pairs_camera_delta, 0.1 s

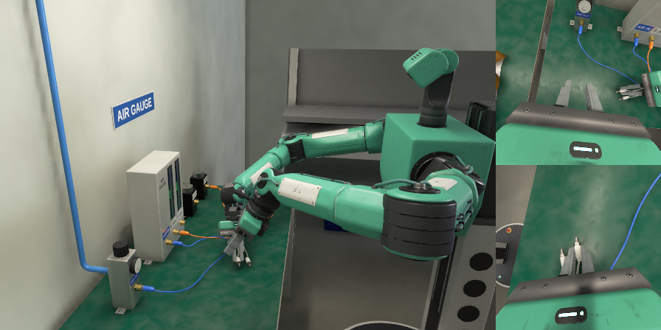R -32 303 1232, 8 98 -21, -99 5 -16, 12. L -43 208 968, -52 76 38, 17 -34 93, 28. Camera 734, 1 -94 -34

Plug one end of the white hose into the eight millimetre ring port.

R: position x=-3 y=-42 z=+4 rotation rx=+0.1 ry=+7.8 rz=+2.8 grip=-11 | L: position x=+1 y=+0 z=+0 rotation rx=-0.1 ry=+0.0 rz=+0.0
